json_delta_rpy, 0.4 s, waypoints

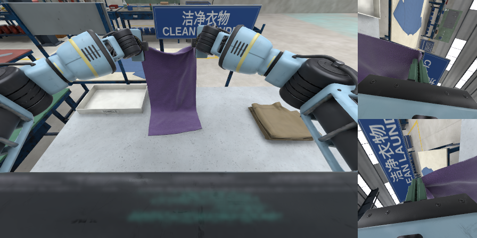R 747 -96 407, 94 3 -34, -34 0 -94, 2. L 735 175 395, 93 0 -36, 36 0 93, 3. Base. Head 0 50. Camera 91 0 616, 64 0 -77, 0 -100 0

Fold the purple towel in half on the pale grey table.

{"right": {"position": {"x": 8.7, "y": -0.2, "z": -6.8}, "rotation": {"roll": 0.0, "pitch": -0.7, "yaw": 0.0}, "grip": 0.00}, "left": {"position": {"x": 7.9, "y": 0.3, "z": -6.9}, "rotation": {"roll": 0.0, "pitch": -0.5, "yaw": 0.0}, "grip": 0.00}, "base": {"forward": 0.0, "left": 0.2, "turn_left": 0.0}}
